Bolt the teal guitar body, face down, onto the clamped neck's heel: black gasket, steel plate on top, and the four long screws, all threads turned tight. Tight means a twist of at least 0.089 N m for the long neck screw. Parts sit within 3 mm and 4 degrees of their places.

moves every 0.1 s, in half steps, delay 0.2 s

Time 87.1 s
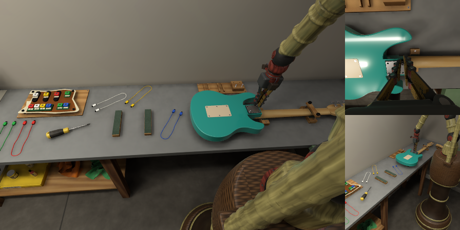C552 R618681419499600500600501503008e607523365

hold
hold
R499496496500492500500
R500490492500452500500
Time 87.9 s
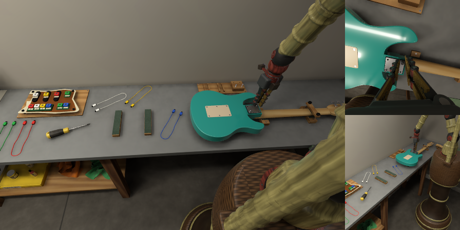C552 R618680419500600500590500543017e606523364

R499496496500378500500
R501496494500378500500
R501496494500378500500
R501496494500378500500
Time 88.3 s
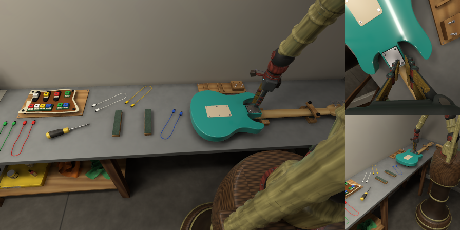C552 R617680418500600500523500597017e606522364

R501496494500376500500
R501498494500376500500
R503498496500378502500
R503498496500378502500
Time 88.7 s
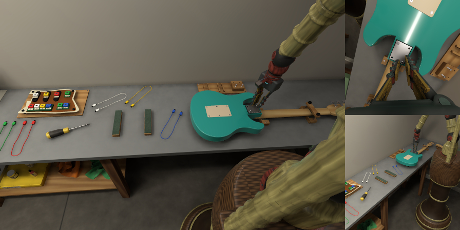C552 R617680417500600500447500585017e606522363

R504496499500378500500
R504496499502378500500
R502496498502378500500
R502498498500378500500
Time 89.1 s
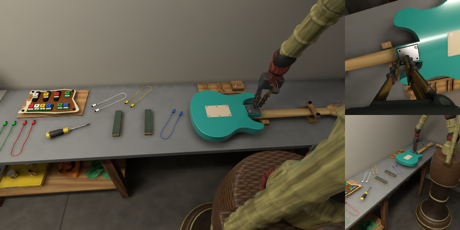C552 R618680417500600500400500500017e607522363

R502496500500378500500
R502496502500378500500
R502498502502376500500
R500498502502376500500
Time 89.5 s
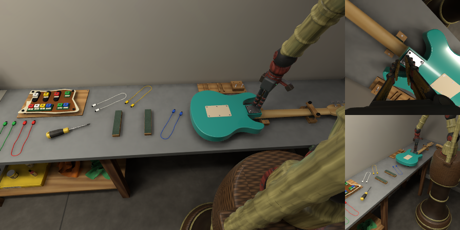C552 R619680417500600500429500429017e607522363

R498498500500378500500
R498498502500378500500
R500498502500378500500
R499498504502378500500
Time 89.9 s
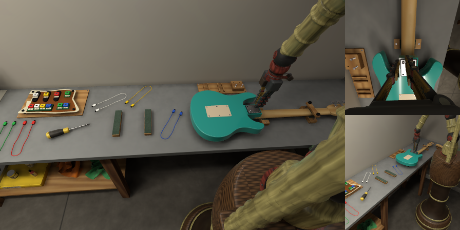C552 R619680418500600500523500403017e607523364

R497498504502386500483
R498498502500428500500
R498496500500472500500
hold
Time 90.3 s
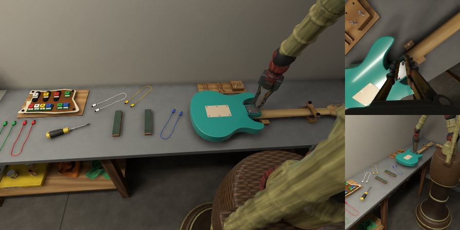C552 R619681419500600500587500451017e607523364

hold
R498496498
hold
hold
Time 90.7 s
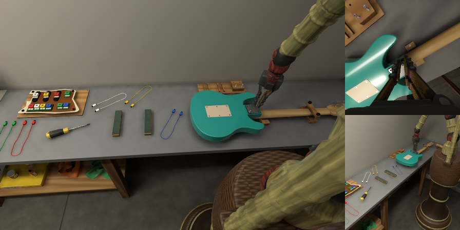C552 R619681419500600500590500456008e607523364

hold
hold
R501496496500550500500
R503496494500600500500
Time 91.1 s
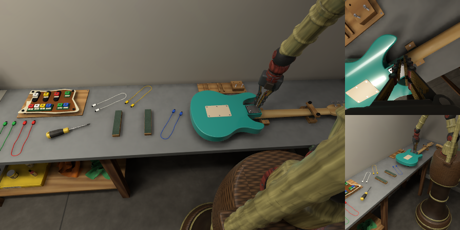C552 R619681419500600500590500456007e607523364

R503496493500622500500
R502496492500624500500
R500496492500624500500
R497496493500624500500
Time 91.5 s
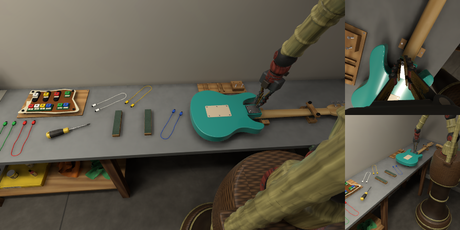C552 R620681419500600500542500409007e608523364

R497496493498624500500
R495496495498624500500
R495496495500624500500
R493496497502626500500
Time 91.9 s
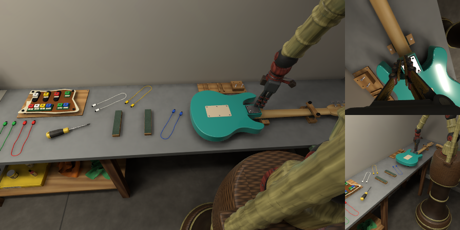C552 R620681417500600500455500410007e608523363

R492496498500626500500
R492496500500624500500
R494496501500624500500
R493496503502624500500
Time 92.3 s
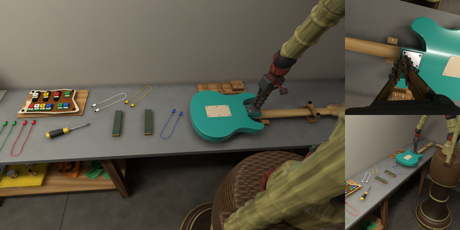C552 R619681416500600499402500480007e607523363

R493496503502624498500
R495496505502624498500
R497496506502624500500
R499496506502622500500
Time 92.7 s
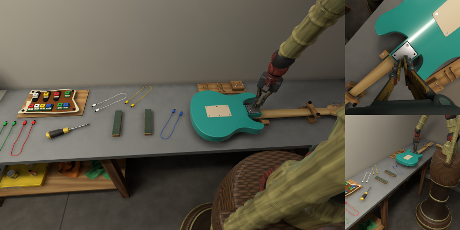C552 R617681416500600500423500564007e606522363

R499496506500622500500
R501496506500622500500
R503496505502624498500
R503496505502624498500
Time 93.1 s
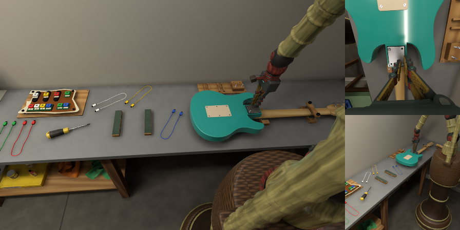C552 R616681418500600500491500600007e606523364

R506496503500622498500
R506496503500622500500
R506496501500622500500
R506496499500614498510
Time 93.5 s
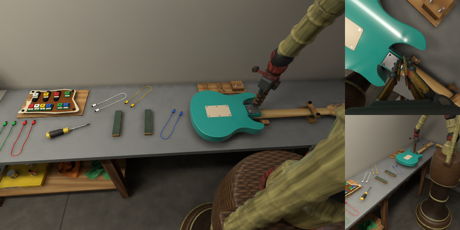C552 R617681419500600500580500560007e606523364

R502496498500572498500
R500496498
R498496498500504500500
hold
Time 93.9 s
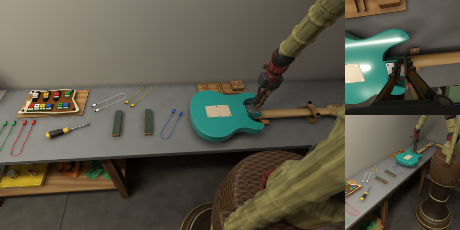C552 R618681420500600501600500499008e607524364

hold
R500496498500492500500
R499494494500450500500
R498492491500404500500
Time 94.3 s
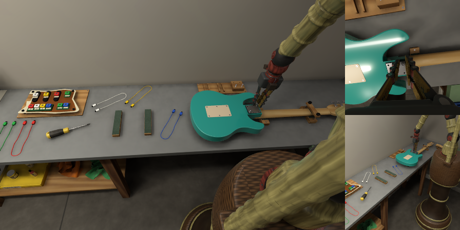C552 R618681420500600500600500499018e607524364

R496492491500382500500
R495494493500378500500
R497496495500378500500
R499496496500378500500
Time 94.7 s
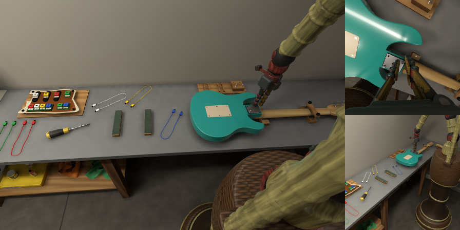C552 R618680418500600500578500562018e606523363

R499496496500378500500
R499498494500378502500
R501498494500378502500
R503496494502378500500
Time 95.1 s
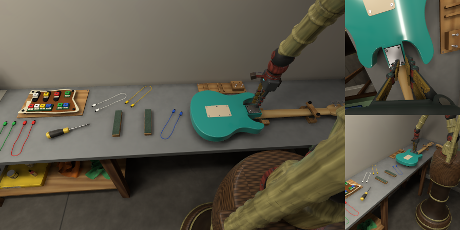C552 R617680418500600500500500600018e606522363

R503496494502378500500
R503496494500378500500
R503498496500378500500
R502498498500378500500
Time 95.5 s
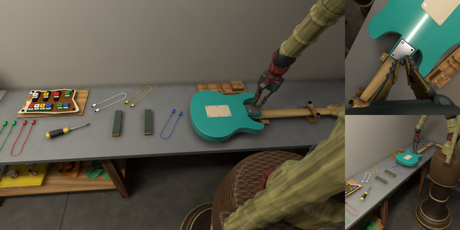C552 R618680417500600501429499571018e606522362

R502498498500376500500
R502496498500376500500
R502496498500378500500
R502496500500378500500
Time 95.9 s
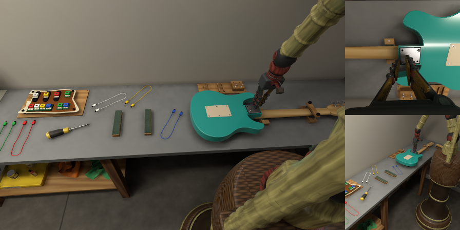C552 R618680417500600500403500477018e607522363

R502498500500378500500
R502498502502378500500
R502496502502378500500
R500496502500378500500
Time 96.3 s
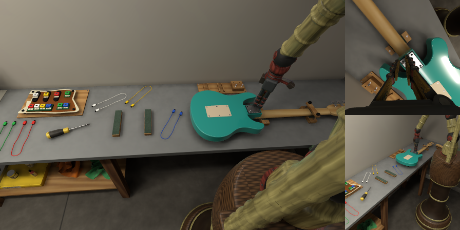C552 R619680418500600500457500410018e607523363

R500498502500378500500
R499500504500378500500
R497500504502378500500
R498500502502386500483
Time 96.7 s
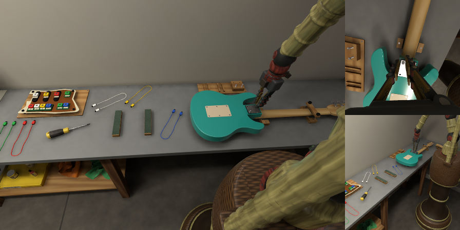C552 R619680418500600500533500406018e607523363

R498500500500428500500
R498498500500472500500
hold
hold
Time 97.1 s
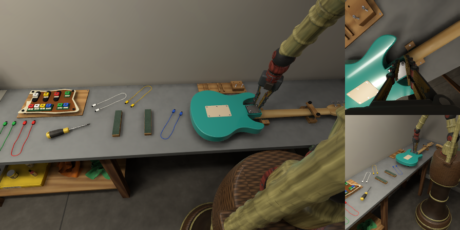C552 R619681420500600500589500455018e607524364

hold
hold
hold
hold
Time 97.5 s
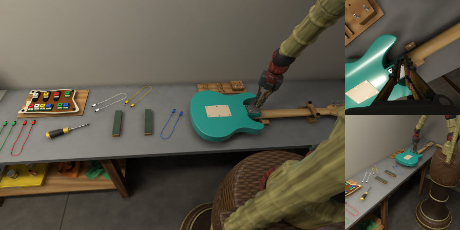C552 R619681420500600500590500456008e607524364

hold
R501496496500550500500
R503496494500600500500
R502496492500622500500
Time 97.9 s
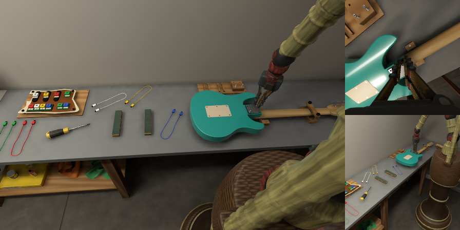C552 R619681419500600500588500453007e607524364

R502496492500624500500
R500496492500624500500
R497496493500624500500
R495496493500624500500
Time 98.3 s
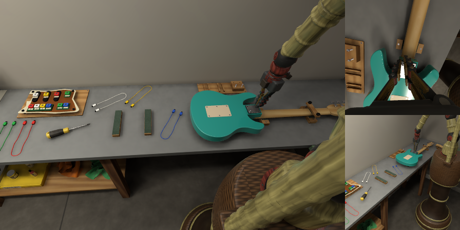C552 R620681418500600500532500405007e607524363

R495496495500624500500
R495496495500624500500
R493496497500624500500
R492496498500624500500
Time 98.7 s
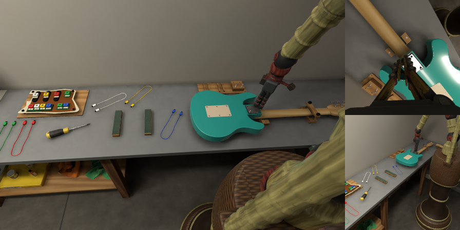C552 R620681416500600500437500423007e607523363

R492496500500624500500
R494496501502624500500
R493496503502624500500
R495496505502624500500
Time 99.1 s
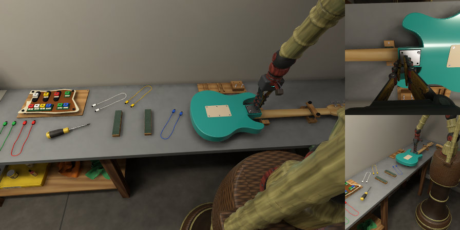C552 R618681416500600499400500490007e607523363

R495496505502624500500
R497496506502624498500
R499496506500624498500
R501496506500624500500
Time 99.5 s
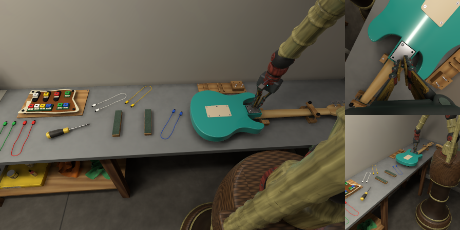C552 R617682416500600500439500579007e606523363

R501496506502624500500
R503496505502624498500
R503496505500622498500
R506496503500622498500
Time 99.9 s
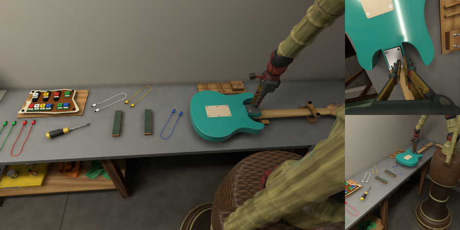C552 R616682418499600500525500597008e606524364

R506496503500622498500
R506496501500622498500
R506496499500614500510
R504496499500572500500
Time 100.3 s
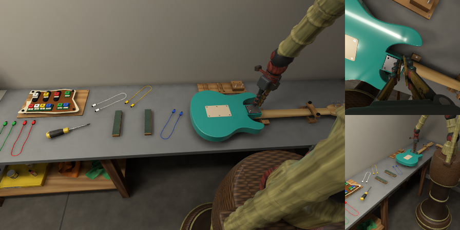C552 R617682419500600500586500551008e606524364

R500494498500528498500
hold
hold
hold
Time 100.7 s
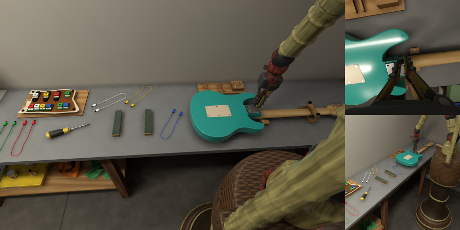C552 R618682420500600500600500498009e607524364

R498498498500490500500
R499494494500450500500
R498488491500406502500
R496488491500382502500
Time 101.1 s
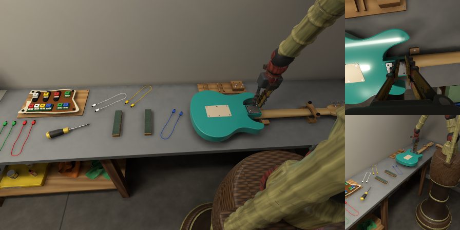C552 R618681420500600500600500505018e606524364

R495494493500378500500
R497498493500378500500
R499498496500378500500
R499498494500378500500
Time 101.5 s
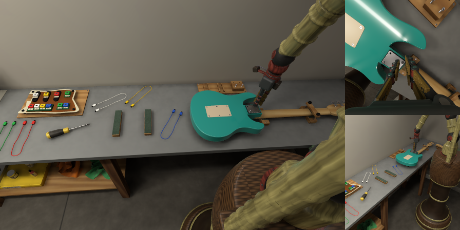C552 R617680418500600500563500578018e606523363

R499498494500378500500
R501496494500378502500
R503496494500376502500
R503496496502376500500
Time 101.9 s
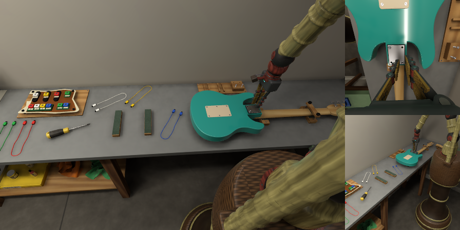C552 R617680418500600500478500598018e606523363

R503496496502378500500
R503496496500378500500
R505496497500378500500
R504498499500378500500
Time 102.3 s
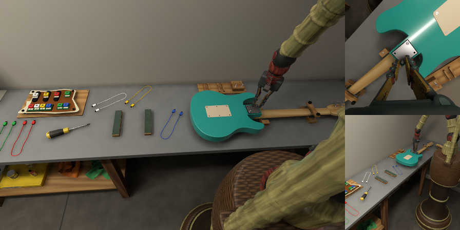C552 R618680417500600500410500543018e606522362

R504498501500378500500
R502496500500378500500
R502496500500378500500
R500496500502378500500
